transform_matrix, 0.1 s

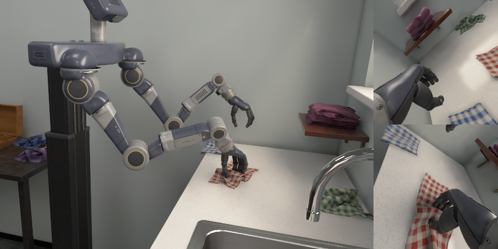R 577 48 925, 3 -1 -100, 52 85 1, 35, tips 15 25 123, 20 74 125, 4 75 125, -12 74 122, -28 75 109. L 582 356 1053, 9 -1 -100, -99 8 -9, 39, tips 15 -20 124, 21 -74 125, 4 -74 125, -13 -75 122, -28 -77 109. Base. Camera 690 -1188 1442, -23 94 -25, 97 25 5
right matrix: -0.851 0.525 0.033 0.577 0.524 0.851 -0.014 0.048 -0.036 0.006 -0.999 0.925; gripper: 0.035; thumb: 0.015 0.025 0.123; index: 0.020 0.074 0.125; middle: 0.004 0.075 0.125; ring: -0.012 0.074 0.122; little: -0.028 0.075 0.109
left matrix: -0.085 -0.992 0.091 0.582 -0.996 0.085 -0.009 0.356 0.001 -0.091 -0.996 1.053; gripper: 0.039; thumb: 0.015 -0.020 0.124; index: 0.021 -0.074 0.125; middle: 0.004 -0.074 0.125; ring: -0.013 -0.075 0.122; little: -0.028 -0.077 0.109
base: 0.000 0.000 0.000

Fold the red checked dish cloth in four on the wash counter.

right matrix: -0.781 0.624 0.020 0.573 0.624 0.781 -0.025 0.064 -0.031 -0.007 -1.000 0.921; gripper: 0.036; thumb: 0.015 0.023 0.124; index: 0.021 0.076 0.125; middle: 0.004 0.074 0.125; ring: -0.012 0.070 0.122; little: -0.027 0.073 0.109
left matrix: -0.085 -0.992 0.091 0.582 -0.996 0.084 -0.009 0.356 0.001 -0.091 -0.996 1.053; middle: 0.004 -0.075 0.125
